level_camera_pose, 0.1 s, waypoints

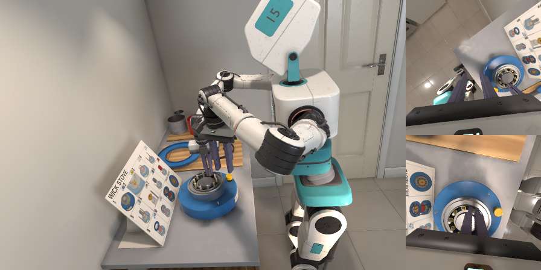R -98 710 1008, 0 100 0, 100 0 -8, 7. L -20 522 756, 1 100 1, -85 0 53, 37. Base. Camera 829, -8 45 89, 98 18 0
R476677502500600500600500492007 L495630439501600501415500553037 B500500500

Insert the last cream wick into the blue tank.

R476678502499600500600501492020
